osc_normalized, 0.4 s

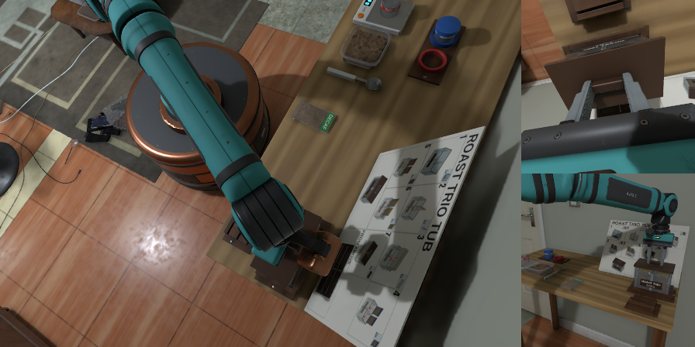R 833 82 924, -1 0 -100, -56 83 0, 43. Camera 984 97 1640, -39 1 -92, 45 87 -18

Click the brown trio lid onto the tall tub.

[0.002, 0.000, -0.003, 0.000, 0.000, 0.000, 0.40]
